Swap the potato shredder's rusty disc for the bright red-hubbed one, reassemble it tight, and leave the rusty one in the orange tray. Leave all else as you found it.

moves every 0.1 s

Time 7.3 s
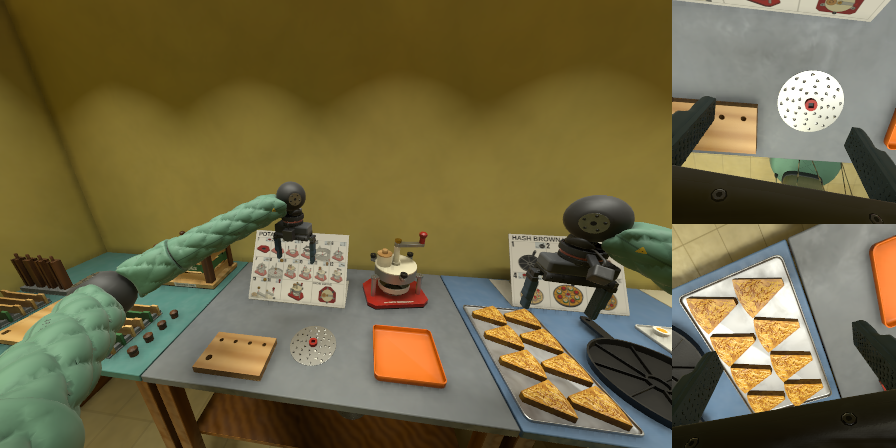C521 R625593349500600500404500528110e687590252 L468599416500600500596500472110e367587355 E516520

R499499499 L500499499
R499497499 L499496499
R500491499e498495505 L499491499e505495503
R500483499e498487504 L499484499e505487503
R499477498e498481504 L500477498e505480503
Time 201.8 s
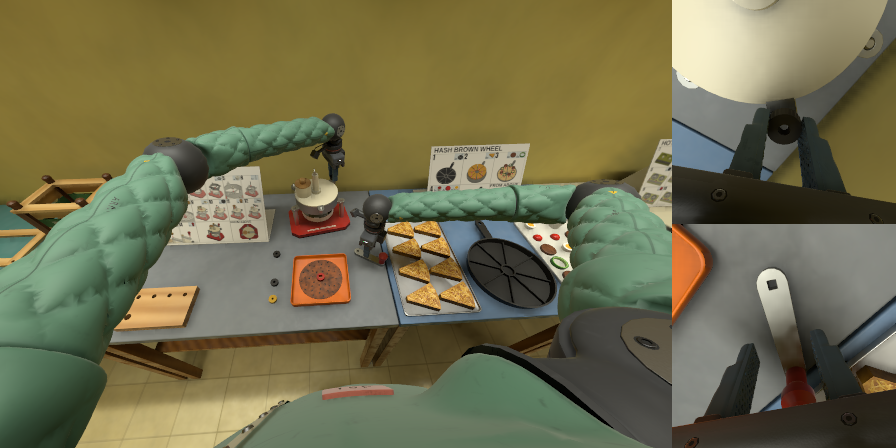C548 R533675370500600500552500585044e650588338 L499647444500600500467500594026e417569348 E486547

L499498499500554500500
L499498499500555500500
L500498499500554500500
L500498499500556500500
L500498499500556500500
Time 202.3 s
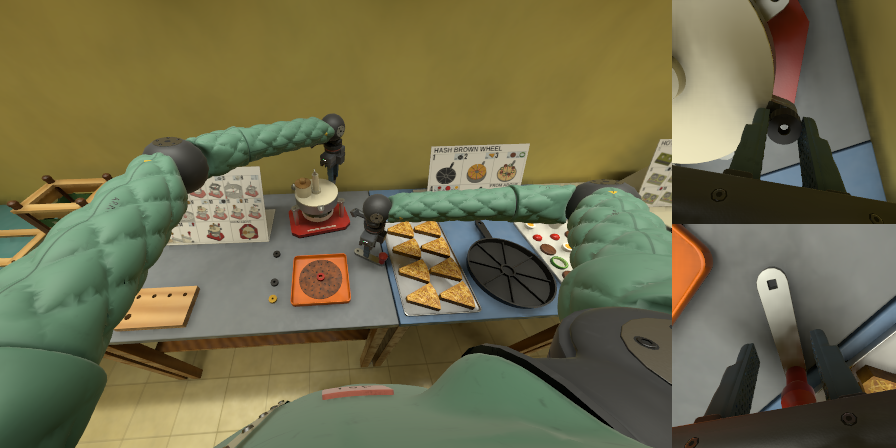C548 R533675370500600500552500585044e650588338 L499647444500600500562500578026e417569348 E486547

L500498499500556500500
L500498499500555500500
L500498499500555500500
L500498499500555500500
L500498499500552500514
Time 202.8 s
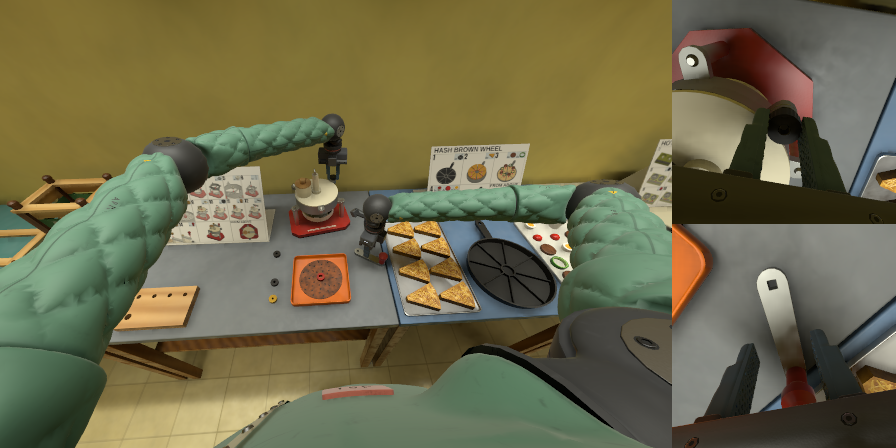C548 R533675370500600500552500585044e650588338 L499647444500600500599500486026e417569348 E486547

L500498499500532500508
hold
L499498499500502500500
L499498498500496500500
L499498498500477500500
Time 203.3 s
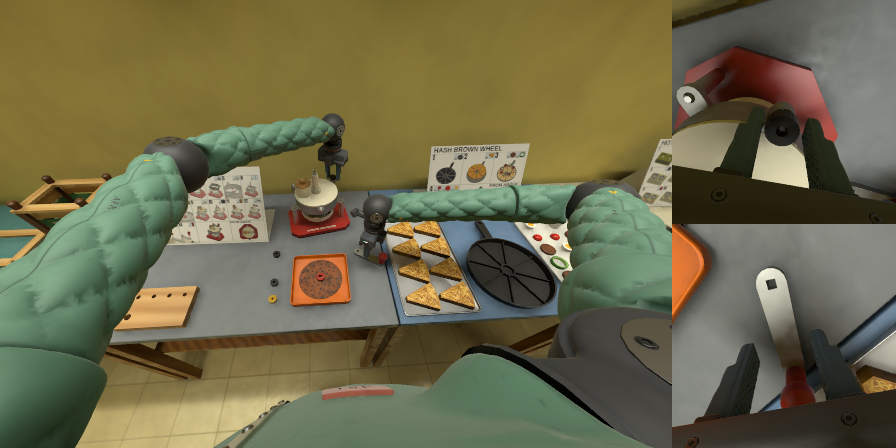C548 R533675370500600500552500585044e650588338 L499647444500600500592500460034e417568348 E486547

L499498498500457500500
L499498499500446500500
L499498499500446500500
L499498498500445500500
L499498498500445500500
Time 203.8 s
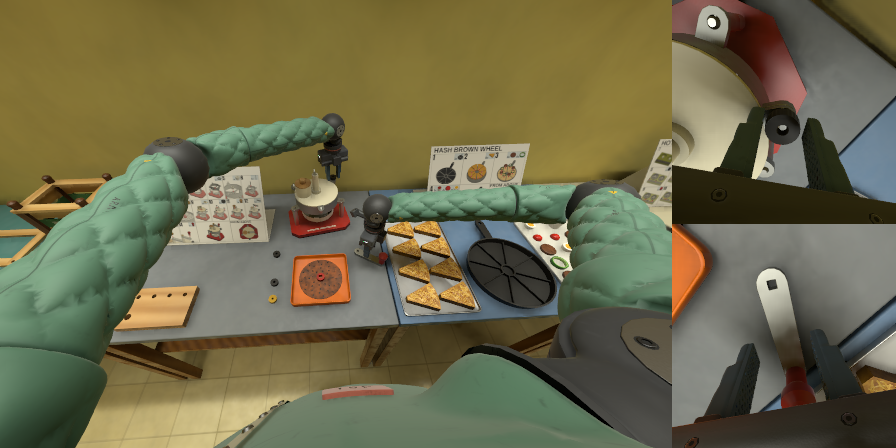C548 R533675370500600500552500585044e650588338 L499647444500600500592500540034e417569348 E486547

L499498498500444500500
L500498498500444500500
L500498499500446500500
L499498499501445500500
L499498498501445500500
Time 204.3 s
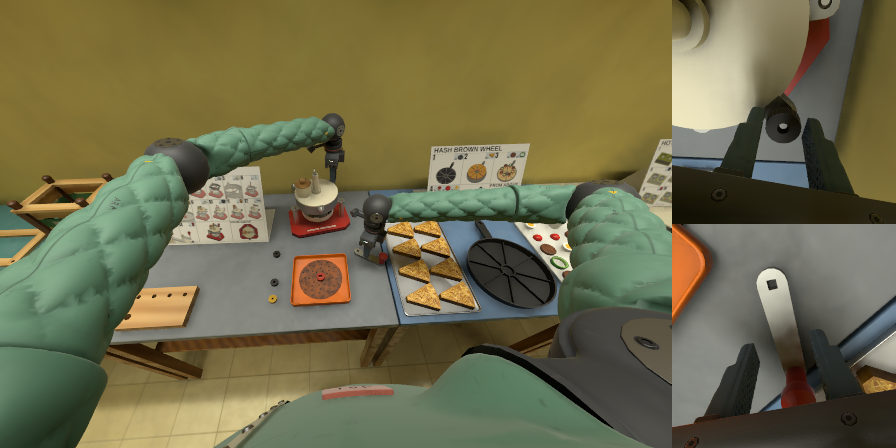C548 R533675370500600500552500585044e650588338 L499647444500600500502500600034e417569348 E486547

L499498498500445500500
L499498498500445500500
L499498499500449500466
L499498499500468500500
L500498498500488500500
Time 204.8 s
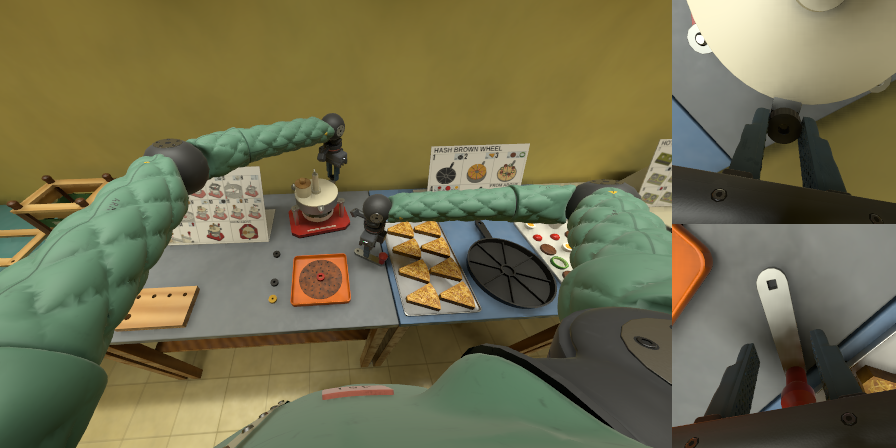C548 R533675370500600500552500585044e650588338 L499647444500600500424500565026e417569348 E486547

hold
hold
hold
L500498498500523500500
L500498498500546500500
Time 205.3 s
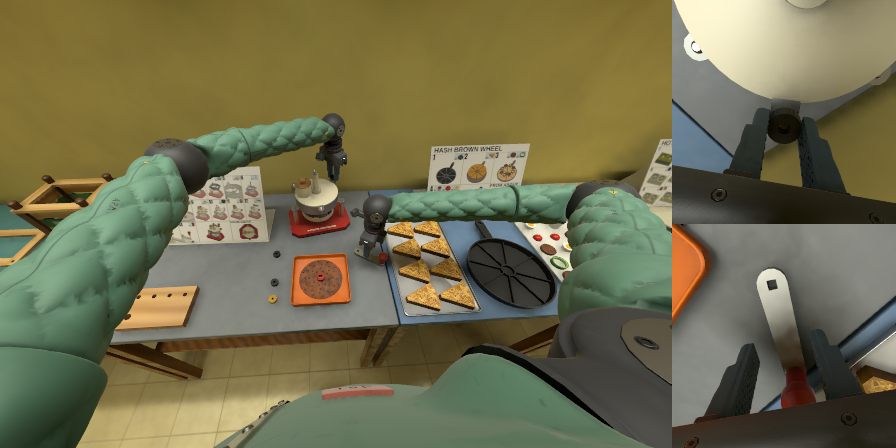C548 R533675370500600500552500585044e650588337 L499647444500600500431500573026e417569348 E486547

L500498498500555500500
L500498498500555500500
L500498499500554500500
L500498499500556500500
L500498499500555500500
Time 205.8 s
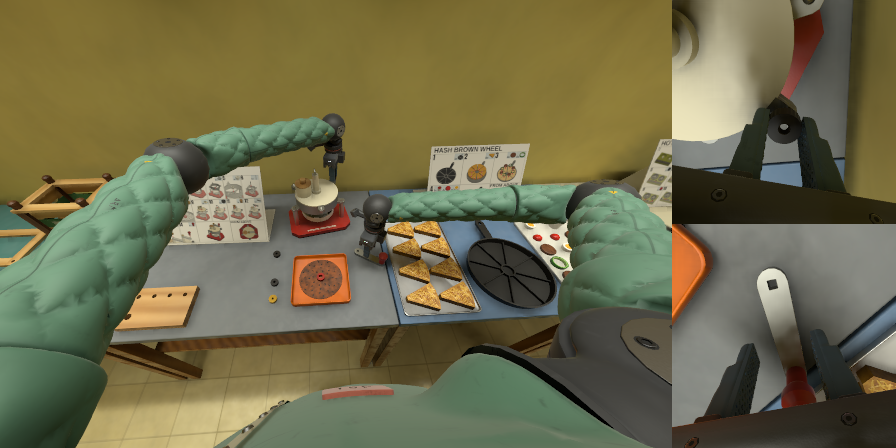C548 R533675370500600500552500585044e650588338 L499647444500600500527500596026e417569348 E486547

L500498499500554500500
L500498499500555500500
L500498499500556500500
L500498499500556500500
L500498499500554500500
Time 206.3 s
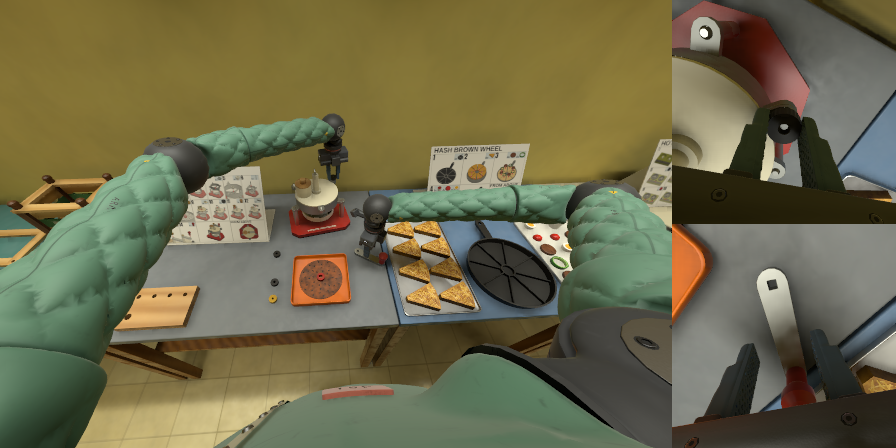C548 R533675370500600500552500585044e651588338 L499647444500600500599500517026e417569348 E486547

L500498499500555500500
L500498499500552500514
L500498499500533500508
hold
hold
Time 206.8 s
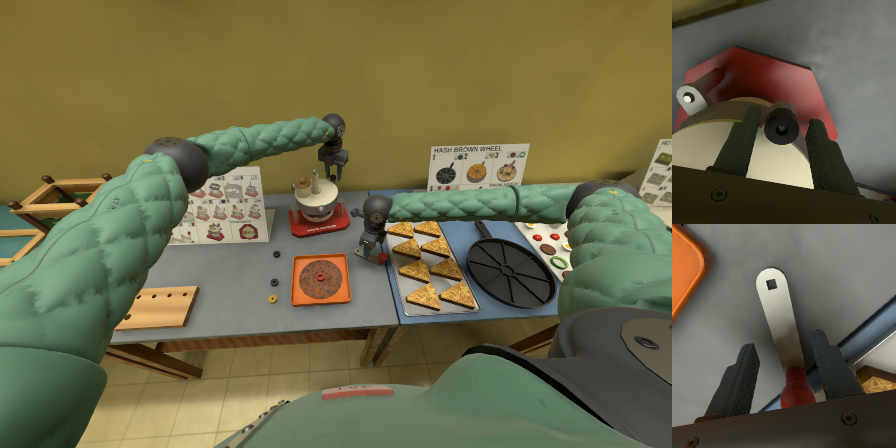C548 R533675370500600500552500585044e650588338 L499647444500600500591500459033e417569348 E486547

L499498499500500500500
hold
L499499498500496500500
L499499498500477500500
L499498498500457500500
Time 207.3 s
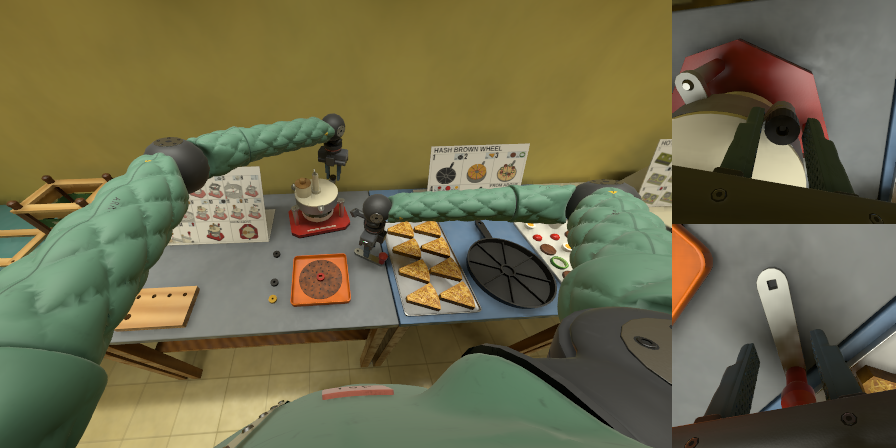C548 R533675370500600500552500585044e650588338 L499647444500600499598500480034e417569348 E486547

L499498499500446500500
L499498499500445500500
L500498498500446500500
L499498498501445500500
L499498498501445500500
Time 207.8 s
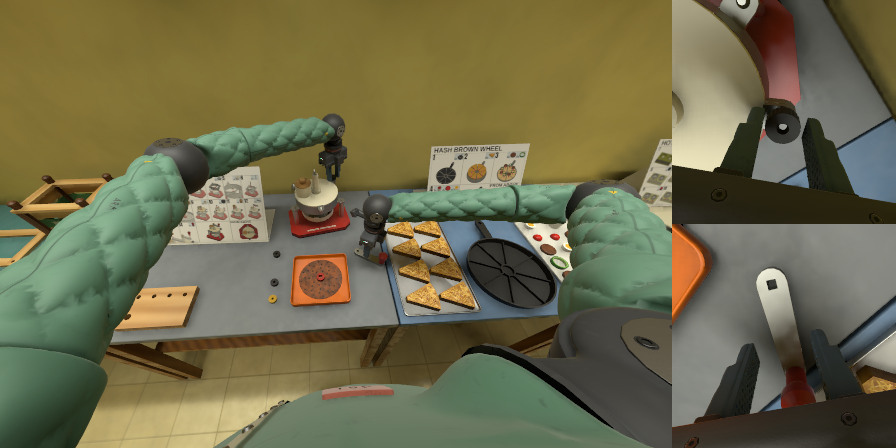C548 R533675370500600500552500585044e650588338 L499647444500600500568500573034e417569348 E486547

L499498499500446500500
L499498499500444500500
L500498498500445500500
L500498498500446500500
L499498498500445500500
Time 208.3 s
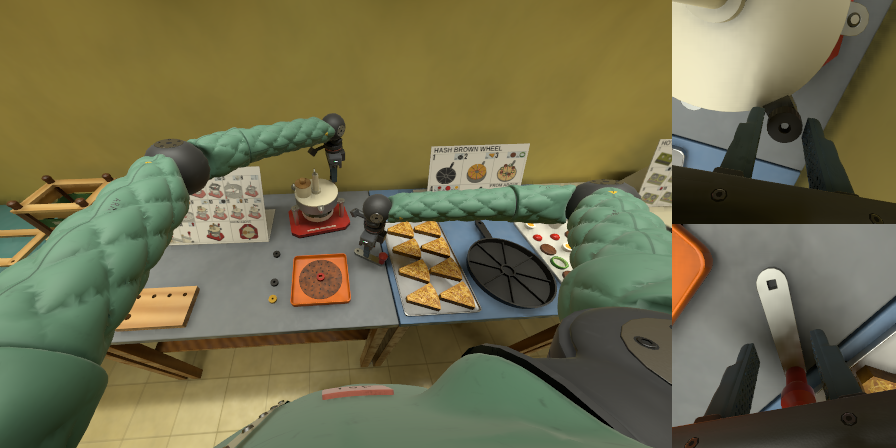C548 R533675370500600500552500585044e650588338 L499647444500600500472500596034e417570348 E486547

L499498499501444500500
L499498499501448500466
L499498498500468500500
L499499498500488500500
hold
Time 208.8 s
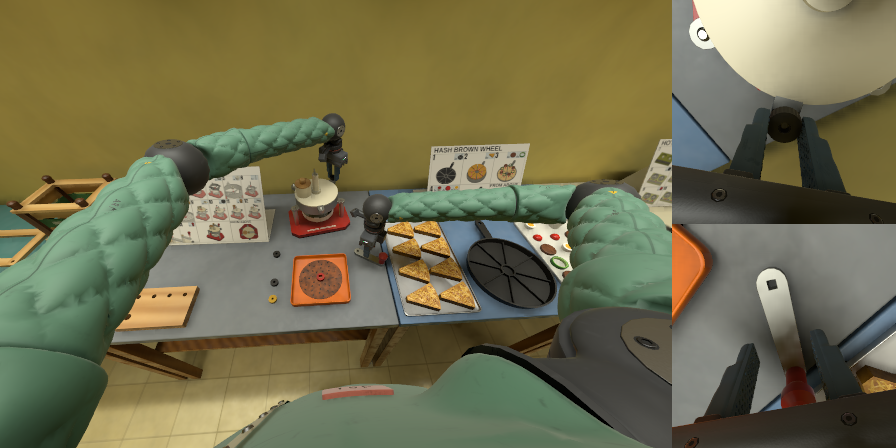C548 R533675370500600500552500585044e650588338 L499647444500600500423500563025e417570348 E486547

hold
hold
L499499498500523500500
L499499498500546500500
L499499498500555500500
L499499498500554500500
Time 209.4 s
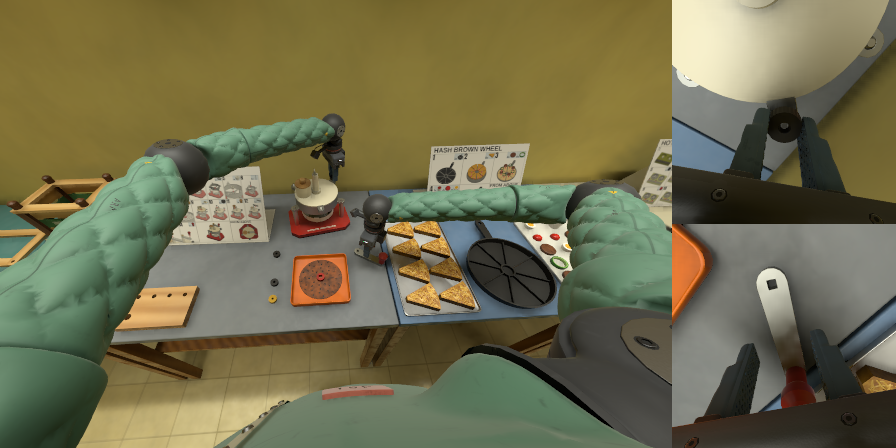C548 R533675370500600500552500585044e650588338 L499647444500600500457500590025e417570348 E486547

L499499499500555500500
L499499499500556500500
L499499499500554500500
L499499499500554500500
L499499500500555500500
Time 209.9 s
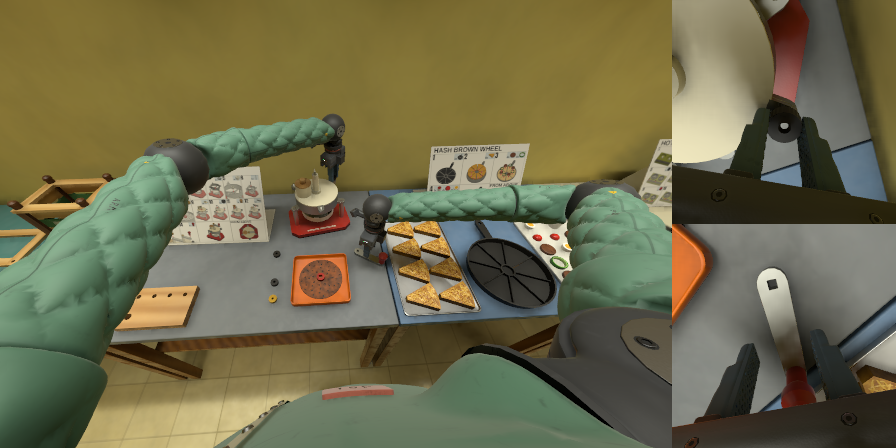C548 R533675370500600500552500585044e650588338 L499647444500600500562500578025e417569348 E486547

L499499500500556500500
L499499500500556500500
L499499500500555500500
L500499500500555500500
L500499500500552500514
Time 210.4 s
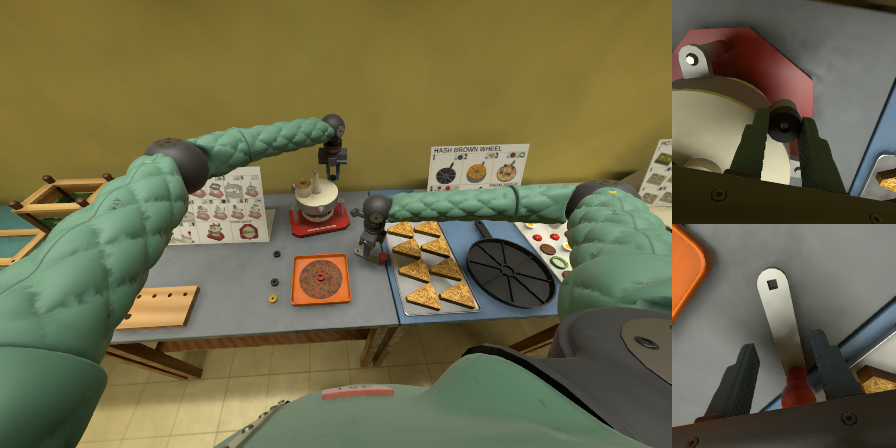C548 R533675371500600500552500585044e650588338 L499647444500600499599500486025e417569348 E486547

L500499500500532500509
hold
L500499499500502500500
L500497498
hold
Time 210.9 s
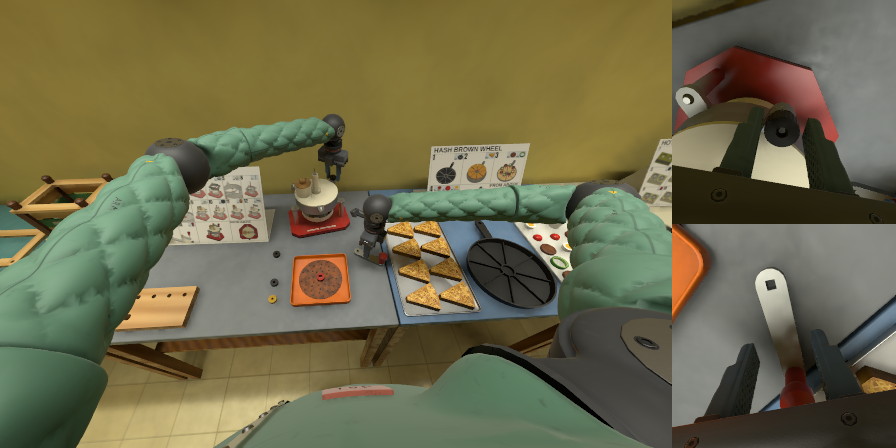C548 R533675370500600500552500585044e650588337 L499647444500600499591500458034e417569348 E486547

L499497498501496500500
L499498498501477500500
L499499499500457500500
L499499499500447500500
L500498499500445500500
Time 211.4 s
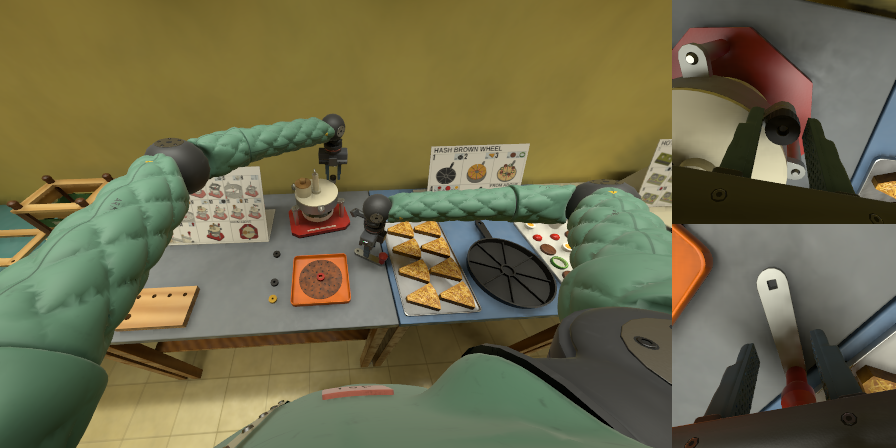C548 R533675370500600500552500585044e650588338 L499647444500600500600500500034e417569348 E486547

L499498498500444500500
L499498498500444500500
L499498498501444500500
L500498498501446500500
L499498499500444500500
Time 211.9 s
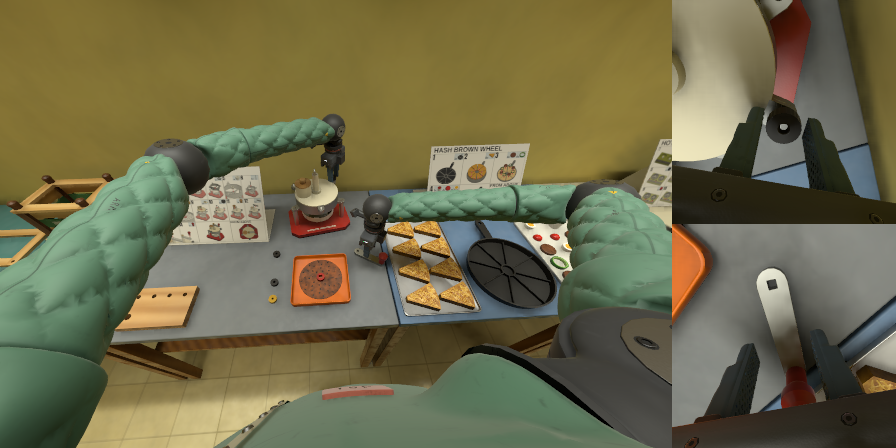C548 R533675370500600500552500585044e650588338 L499647444500600500542500591034e417570348 E486547

L499499499500445500500e514502502
L499499498501446500500
L500498498501445500500
L499498499500446499500
L499498499500450499466
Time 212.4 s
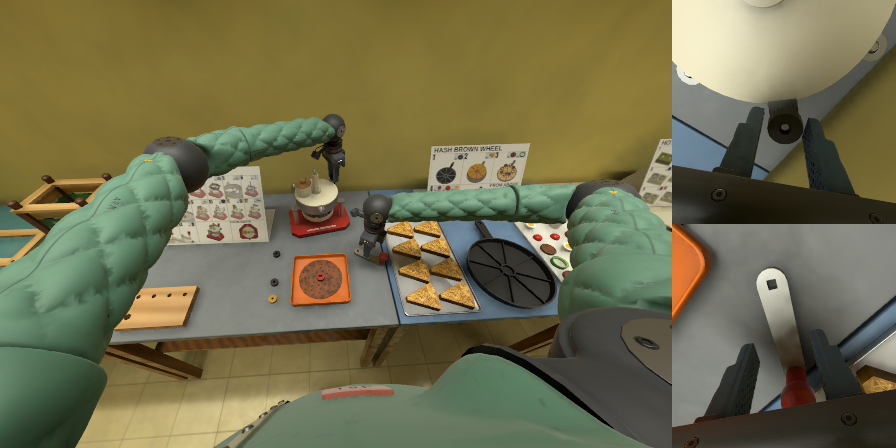C548 R533675370500600500552500585044e650588338 L499647444500600500445500583034e417569348 E486547

L499498498500467500500
hold
L500498498500498500500
hold
hold
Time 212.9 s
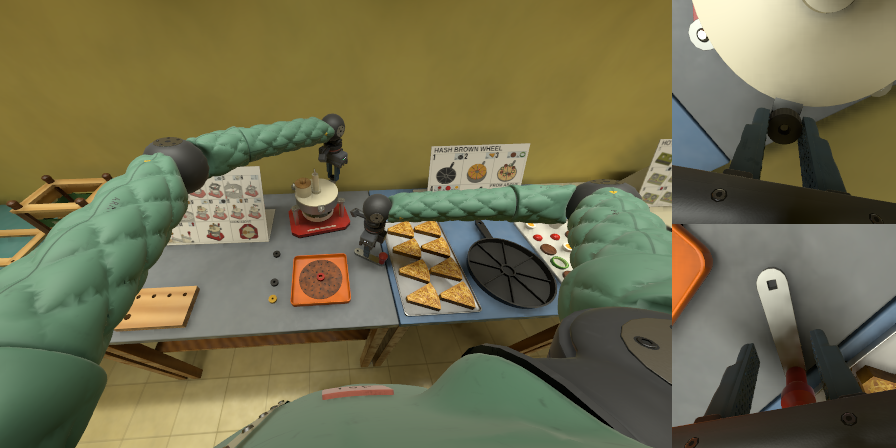C548 R533675370500600500552500585044e650588337 L499647444500600500423500563026e417569348 E486547

L499498498500523500500
L499498498500546500500
L499498498500556500500
L499498498500555500500
L499498498500554500500
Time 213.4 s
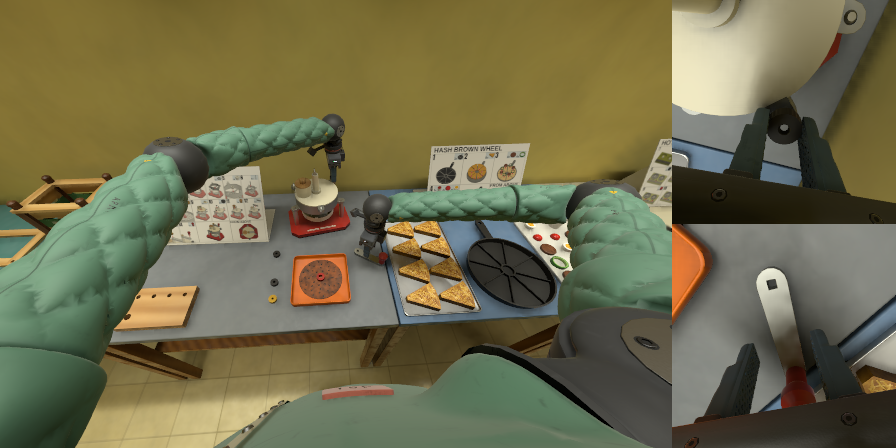C548 R533675370500600500552500585044e650588338 L499647444500600500496500600026e417569348 E486547

L499498499500554500500
L499498499500555500500
L499498499500555500500
L500498499500555500500
L500498499500555500500
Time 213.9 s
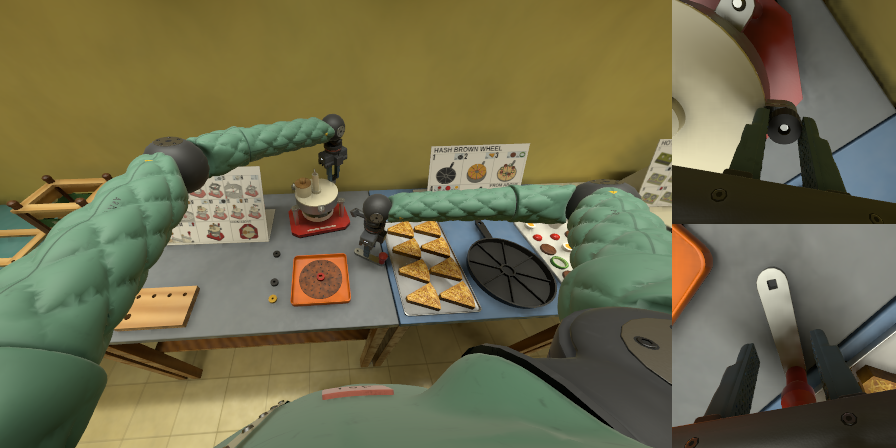C548 R533675370500600500552500585044e650588338 L499647444500600500583500555026e417569348 E486547

L500498499500555500500
L500498499500556500500
L500498499500555500500
L500498499500550500515
L500498499500532500508
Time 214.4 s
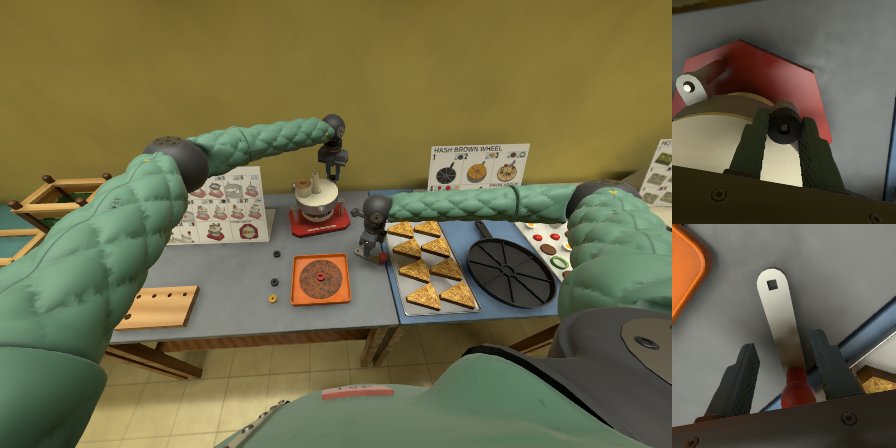C548 R533675370500600500552500585044e650588338 L499647444500600500595500469026e417568348 E486547

L500498499500513500500
hold
L500498499500496500500
L499498499500476500500
L499498498500456500500
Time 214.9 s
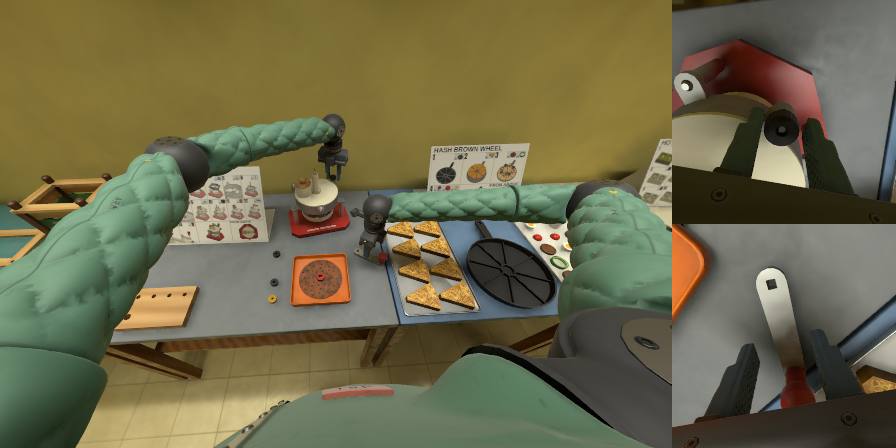C548 R533675370500600500552500585044e650588338 L499647444500600499596500472034e418568348 E486547

L499498498500447500500
L499498498501446500500
L499498499501444500500
L499498499500444500500
L500498498500445499500
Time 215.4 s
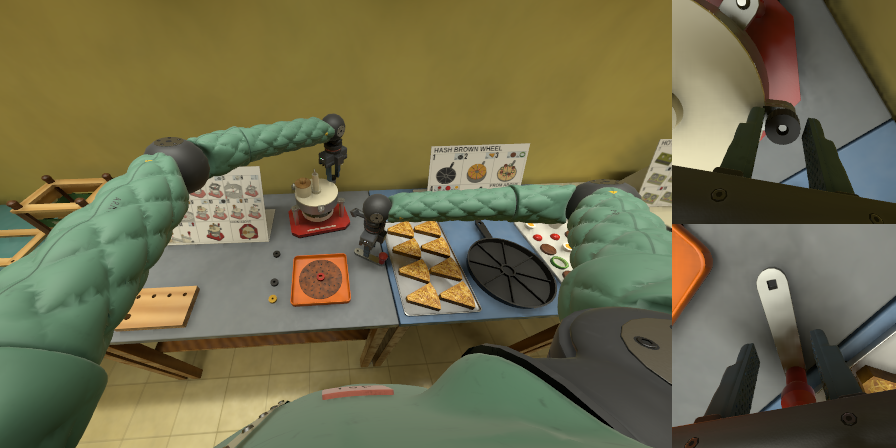C548 R533675370500600500552500585044e650588338 L499647444500600500568500573034e417569348 E486547

L500498498500446500500
L499498498500445500500
L499498498500444500500
L498498499501445500500
L499498499501446500500
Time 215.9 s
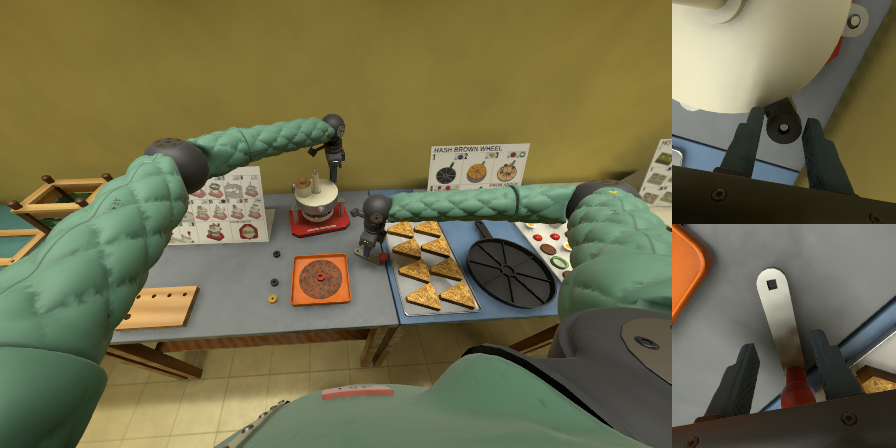C548 R533675370500600500552500585044e650588338 L499647444500600500472500596034e417569348 E486547

L499498498500445500500
L500498498500449500466
L500498499500467500500
hold
hold
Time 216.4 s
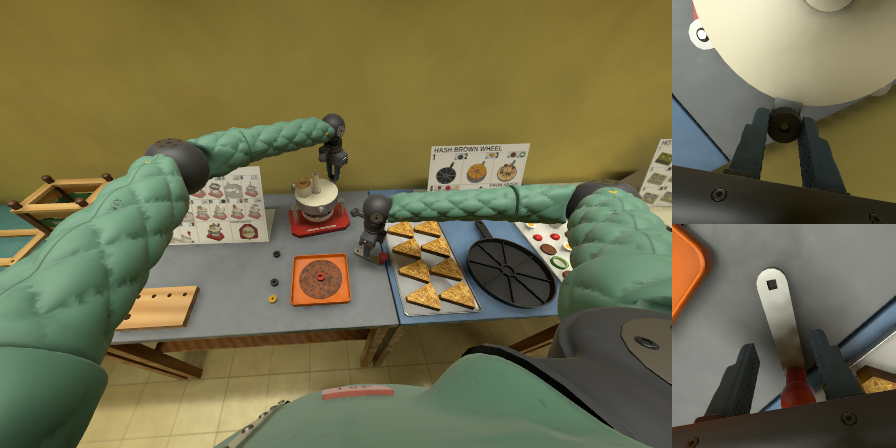C548 R533675370500600500552500585044e650588338 L499647444500600500423500563026e417569348 E486547

hold
hold
L499498498500523500500
L499499498500546500500
L499499498500553500500
L499499498500555500500
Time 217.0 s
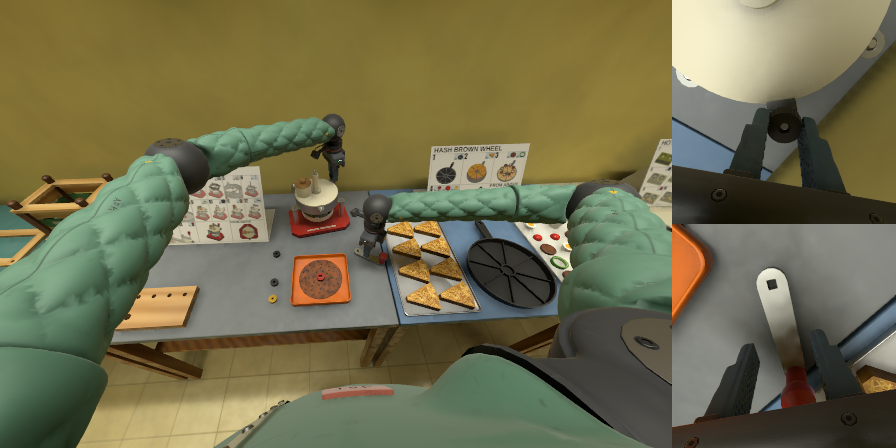C548 R533675370500600500552500585044e650588338 L499647444500600500465500594026e417569348 E486547

L499499498500556500500
L499499498500555500500
L499499498500555500500
L499499499500555500500
L499499499500555500500
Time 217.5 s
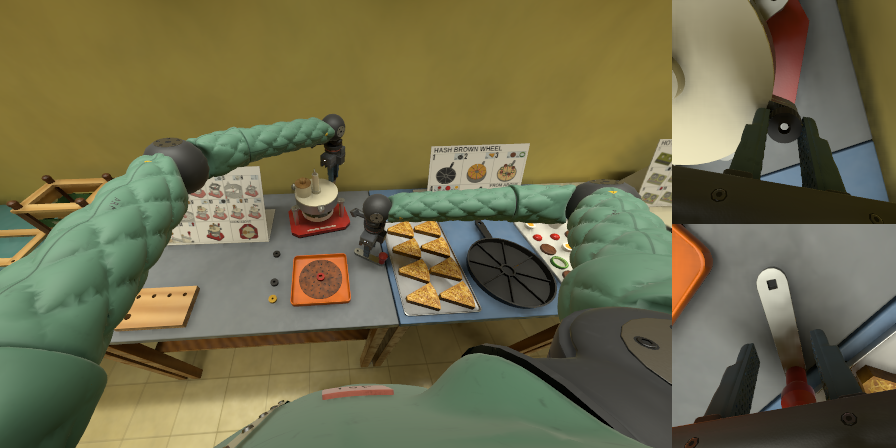C548 R533675370500600500552500585044e650588338 L499647444500600500563500578026e417569348 E486547

L499499499500555500500
L499499499500555500500
L499499499500555500500
L500499499500556500500
L500499500500552500515
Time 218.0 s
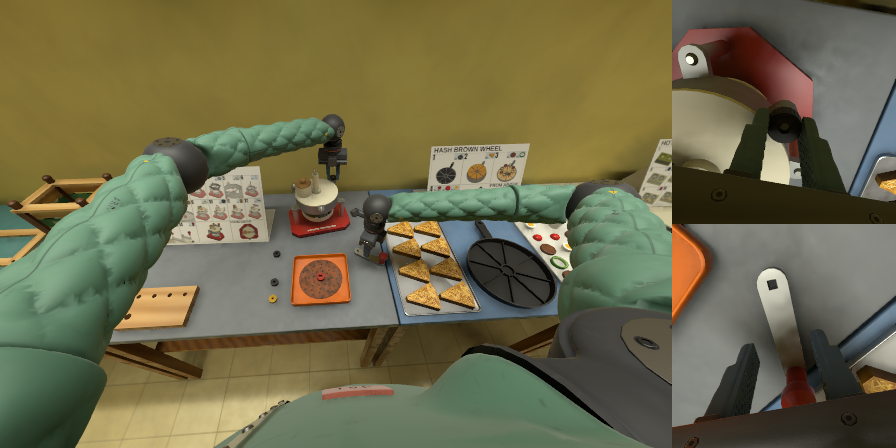C548 R533675370500600500552500585044e650588338 L499647444500600500599500487026e417569348 E486547

L500499500500534500509
hold
L500498498
hold
hold
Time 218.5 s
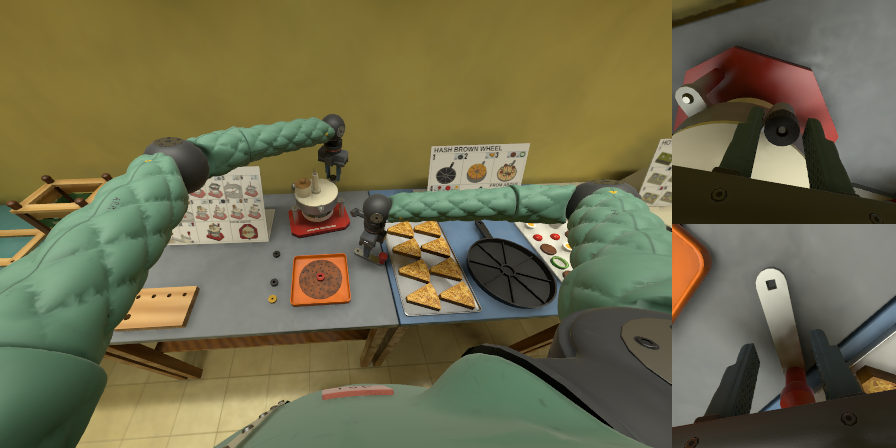C548 R533675370500600500552500585044e650588337 L499647444500600500591500459035e417569348 E486547

L499498498500497500500
L499498498500477500500
L500498499500457500500
L499498499500446500500
L499499498500445500500
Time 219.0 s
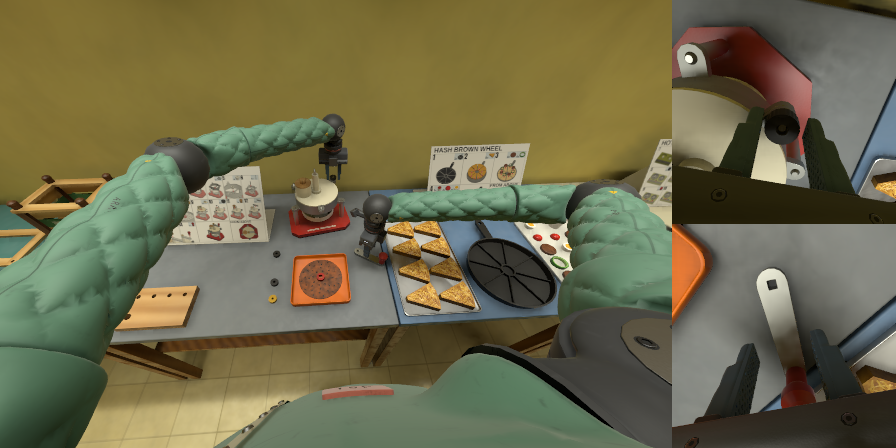C548 R533675370500600500552500585044e650588338 L499647444500600500600500500035e417569348 E486547

L499499498500444500500
L500498498500445500500
L499498499501446500500
L499498499501445500500
L499498498500445500500
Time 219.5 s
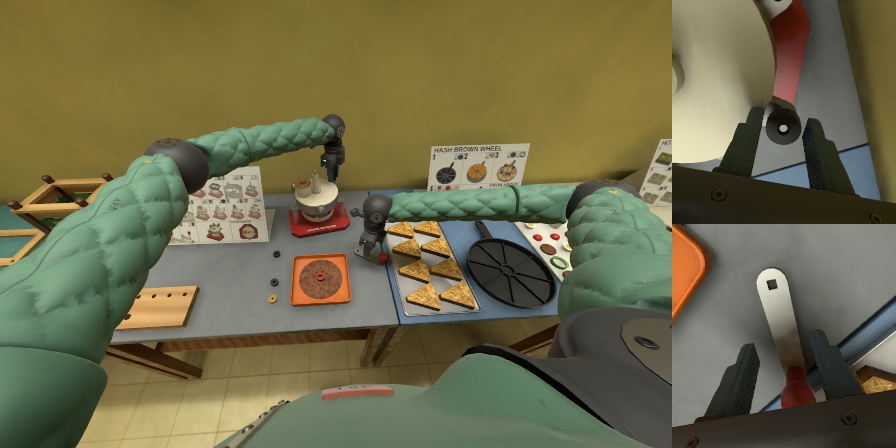C548 R533675370500600500552500585044e650588338 L499647444500600500542500591035e417569348 E486547

L500498498500445500500
L499498499500445500500
L499498499500445500500
L499498498501446500500
L499498498501449500466
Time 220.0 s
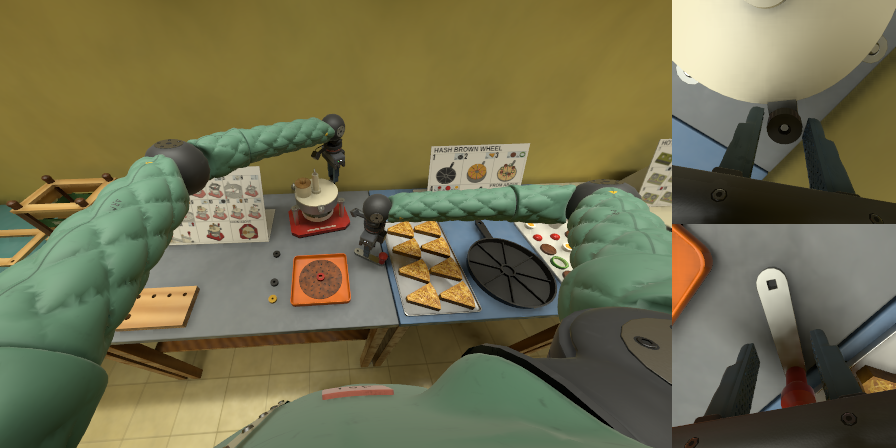C548 R533675370500600500552500585044e650588338 L499647444500600500443500582035e417570348 E486547

L499498498500469500500
L500498498500488500500
hold
hold
hold
L500498498500522500500
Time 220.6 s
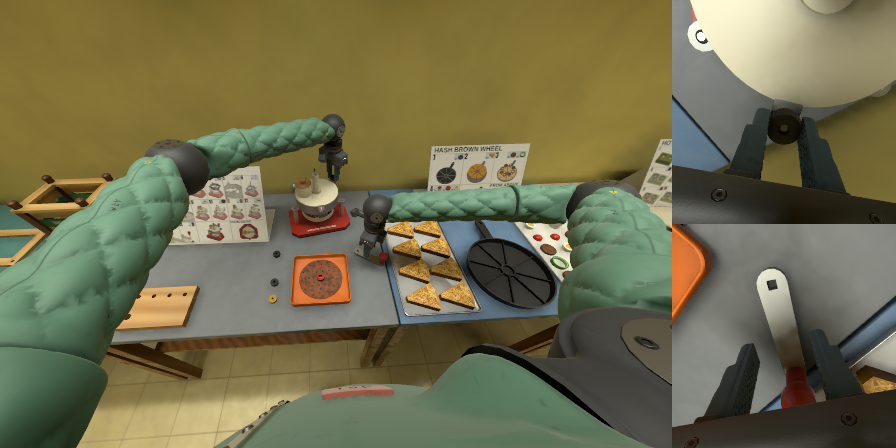C548 R533675370500600500552500585044e650588337 L499647444500600500423500564025e417570348 E486547

L500499498500545500500
L500499499500557500500
L499499499500557500500
L499498499500556499500
L498498499500557500500
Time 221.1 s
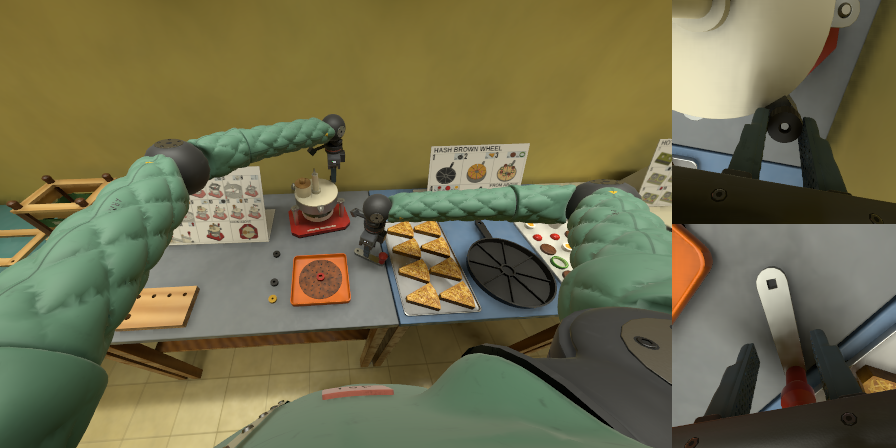C548 R533675370500600500552500585044e650588338 L499647444500600500505500600027e417570348 E486547

L498498499500557500500
L499498499500555500500
L499499500500556500500
L499499500500556500500
L499499500500556500500
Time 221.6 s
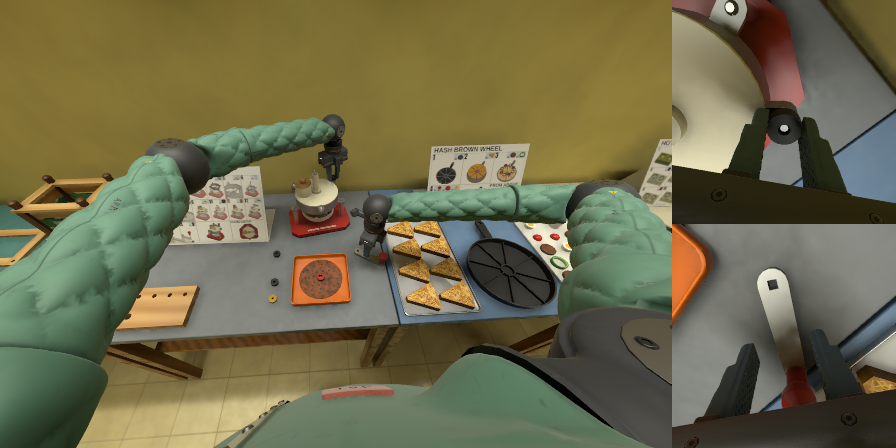C548 R533675370500600500552500585044e650588338 L499647444500600499588500548027e418569348 E486547

L500499499500558500500
L500498498500557499500
L500498498500552499500
L500498499500534500500
hold
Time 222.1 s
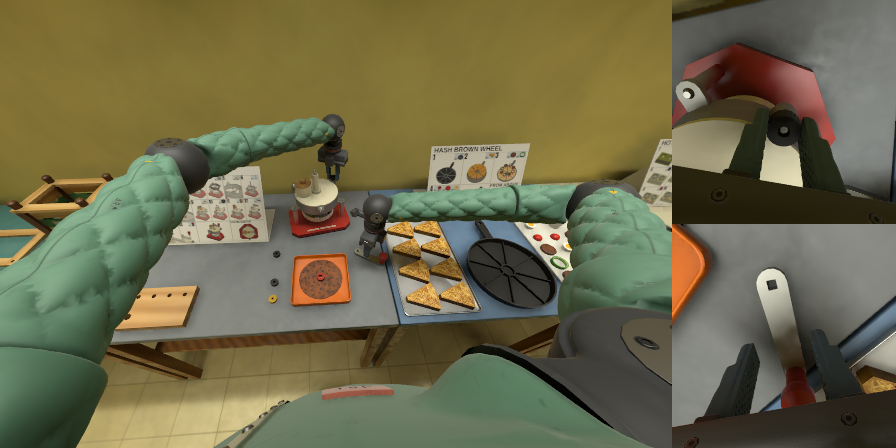C548 R533675370500600500552500585044e650588338 L499647444500600499592500461026e418569348 E486547

L500498498
hold
L500498498501502500514
L500498498501502500511
hold
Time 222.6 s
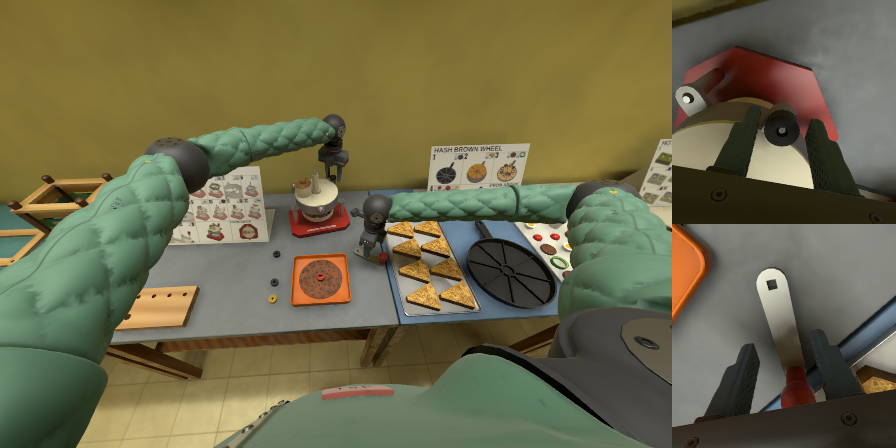C548 R533675370500600500552500585044e650588338 L499647444500600500591500459039e418569348 E486547

hold
L498497499
L498489498500499500500
L498478496500498500504
L496470491500494500500
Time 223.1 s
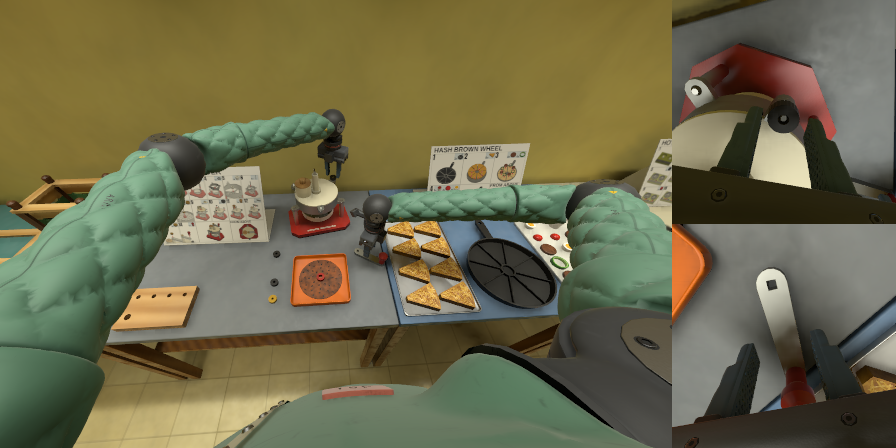C548 R533675370500600500552500585044e650588337 L499642443499600500592500461036e416566348 E486547

L493466486500490499500
L489458481500485499500
L488453477500481500500
L487450475500479500500
Re497502502 L488451475499480500500e483475495
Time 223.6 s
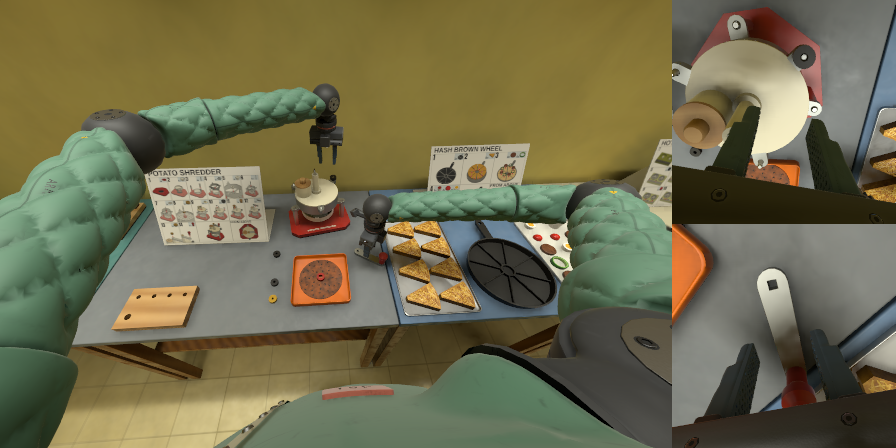C548 R533675370500600500552500585044e651588338 L493619432500600501600500491040e402554345 E486547

L488451475499480500500
L488451474499479500500
L484457469499476500500
L481467464500473500500
L478490460500472500500
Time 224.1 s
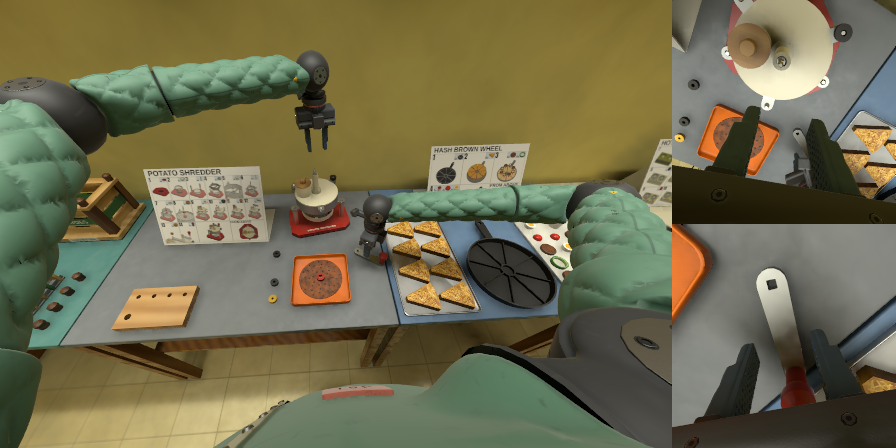C548 R533675370500600500552500585044e650588338 L485598417500600501594500535040e387540339 E486547

L478513458499473499500
L480530460499476499500
L481536463499479500500
L482539464499480500500
L483537465500480500500
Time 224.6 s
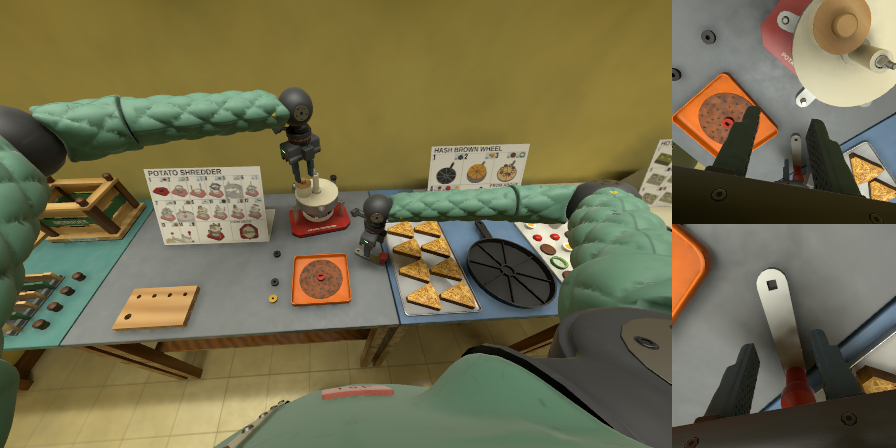C548 R533675371500600500552500585044e651588338 L476615397500600500571500570040e370547331 E486547

L482539463500479500500e479520487
L481537463500480500500e479520487
L482537464499480500500e482521487
L482537465499480499500
L482538465500480500500
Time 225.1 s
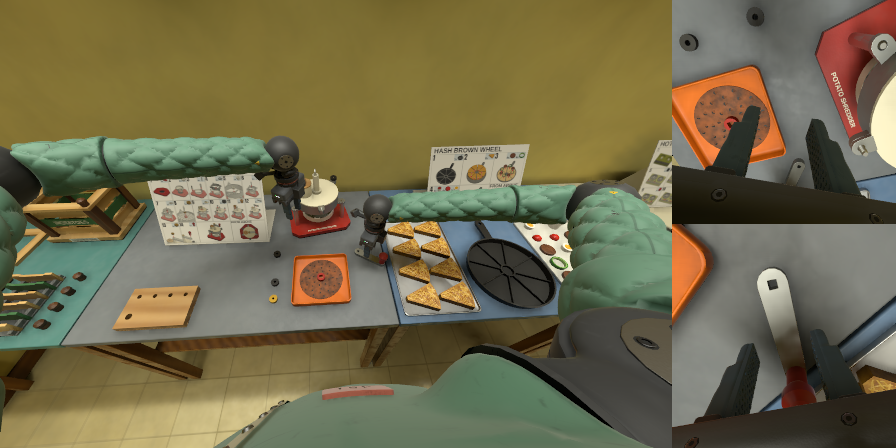C548 R533675371500600500552500585044e651588338 L467635380500600500543500590040e357557322 E486547

L482538465500480500500
L482538464500480500500
L482537464500480500500
L482537465500480500500
L482537465500480500500e484522481
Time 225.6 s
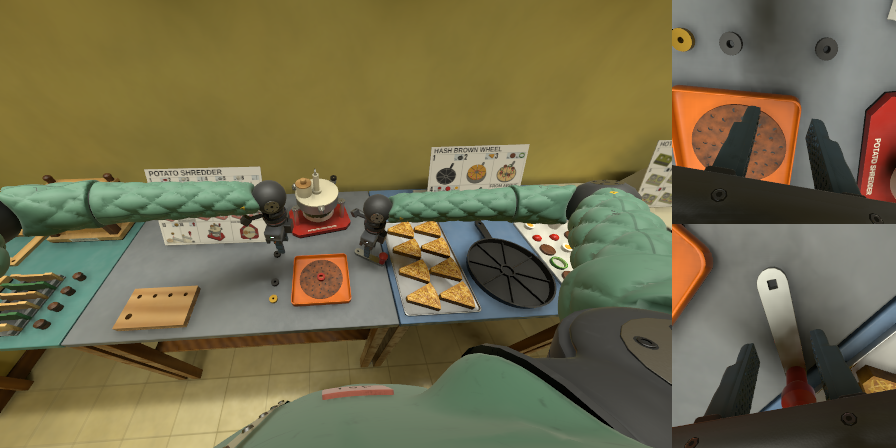C548 R534675371500600500552500585044e651588338 L457658360500600500503500600040e346569311 E486547

L482538464500480500500
L483536466500481500500
L484532469500482500500
L486527473500485500500
L492516484500491500500
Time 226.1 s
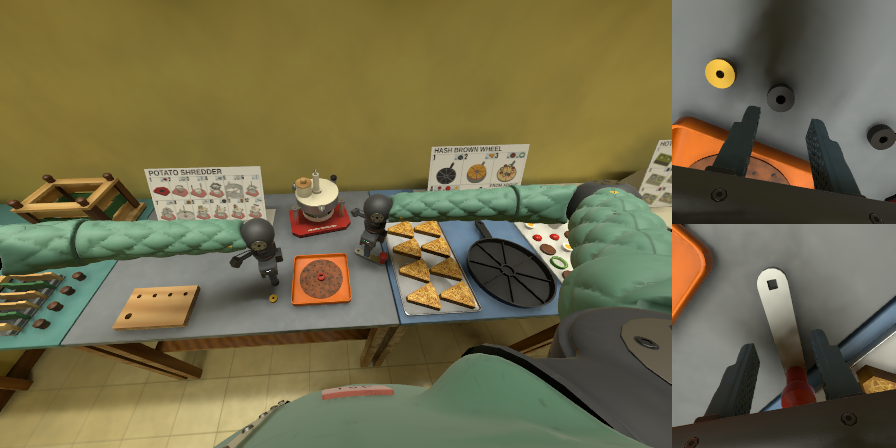C548 R534675371500600500552500585044e652588338 L449675344500600500471500596040e338581300 E486547

L497505494
hold
hold
hold
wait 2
L500499500
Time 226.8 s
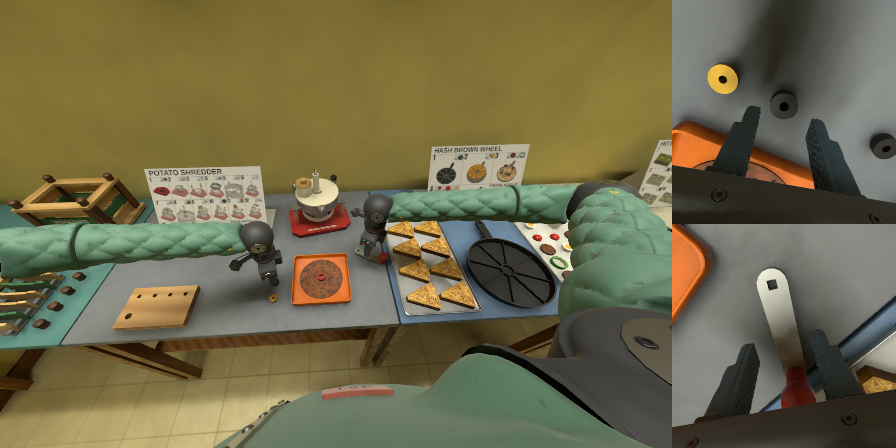C548 R534675371500600500552500585044e651588338 L448676344500600500470500595040e337582299 E486547

hold
hold
hold
L499509499
L499518498
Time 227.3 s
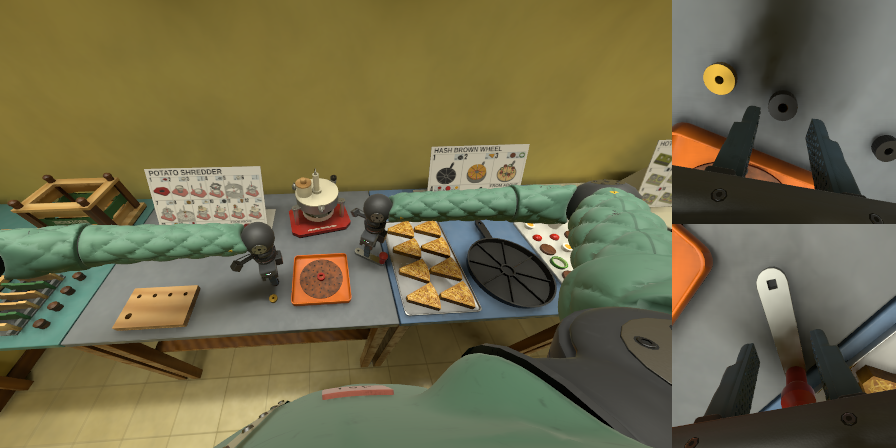C548 R534675371500600500552500585044e651588338 L449678345500600500470500595040e338583299 E486547

L500522498
L500520499e505510503
L500512499
hold
L500499498
